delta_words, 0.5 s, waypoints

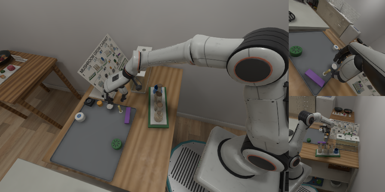R -186 636 414, -8 100 -4, -99 -8 -13, 39, tips 21 36 176, 34 97 178, 9 97 178, -14 57 94, -30 55 85. Base. Camera 791, -3 82 57, 100 4 0

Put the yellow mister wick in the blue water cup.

R left 1 down 17 away 1 tipaway 1 ccw 1 tipleft 1 open 1t500500500m500500500l500500500 B500500500
